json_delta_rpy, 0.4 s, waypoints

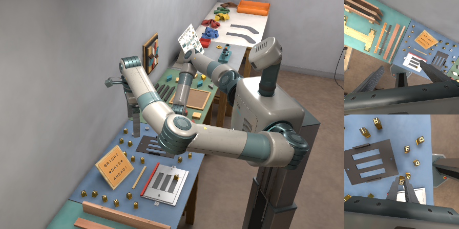R 281 -425 87, 0 0 -100, -63 77 0, 19. L 569 -103 544, 0 0 -100, 0 -100 0, 128. Base. Camera 729 989 1359, -23 -79 -57, -96 26 3

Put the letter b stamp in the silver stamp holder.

{"right": {"position": {"x": 76.1, "y": 75.2, "z": -5.2}, "rotation": {"roll": 0.2, "pitch": -0.2, "yaw": -47.1}, "grip": 0.00}, "left": {"position": {"x": 0.0, "y": 0.1, "z": 0.0}, "rotation": {"roll": -0.1, "pitch": 0.0, "yaw": 0.0}}}
